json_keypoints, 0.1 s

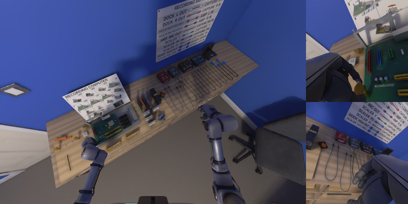R 433 -331 247, 0 0 -100, 100 2 0, 32, tips 15 23 124, 23 70 125, 5 70 126, -13 70 122, -33 70 109. L 259 447 73, -1 0 -100, -51 -86 1, 8, tips 15 -30 124, 22 -63 125, 5 -43 71, -11 -40 63, -27 -38 57. Base. Head 0 66. Camera 220 0 926, 41 0 -91, 0 -100 0
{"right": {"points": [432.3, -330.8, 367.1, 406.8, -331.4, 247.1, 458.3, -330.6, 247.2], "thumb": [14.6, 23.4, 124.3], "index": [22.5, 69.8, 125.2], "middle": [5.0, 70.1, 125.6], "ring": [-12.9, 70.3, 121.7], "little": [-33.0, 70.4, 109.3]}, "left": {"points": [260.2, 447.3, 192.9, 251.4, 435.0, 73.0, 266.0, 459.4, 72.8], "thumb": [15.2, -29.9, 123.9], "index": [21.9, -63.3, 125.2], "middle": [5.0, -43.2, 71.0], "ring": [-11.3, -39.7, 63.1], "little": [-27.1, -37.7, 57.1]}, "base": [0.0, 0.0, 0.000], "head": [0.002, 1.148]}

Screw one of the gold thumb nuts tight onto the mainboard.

{"right": {"points": [432.1, -330.4, 367.0, 406.5, -331.1, 246.9, 458.4, -330.2, 247.0], "thumb": [14.6, 23.5, 124.3], "index": [22.6, 69.7, 125.2], "middle": [5.0, 70.5, 125.2], "ring": [-13.3, 70.3, 121.7], "little": [-33.2, 70.2, 109.3]}, "left": {"points": [259.5, 448.8, 193.9, 250.2, 443.0, 73.9, 267.4, 453.3, 73.8], "thumb": [16.8, -43.0, 119.8], "index": [21.1, -49.4, 120.2], "middle": [5.0, -43.2, 68.0], "ring": [-11.3, -39.7, 60.8], "little": [-27.1, -37.6, 55.9]}, "base": [0.0, 0.2, 0.000]}
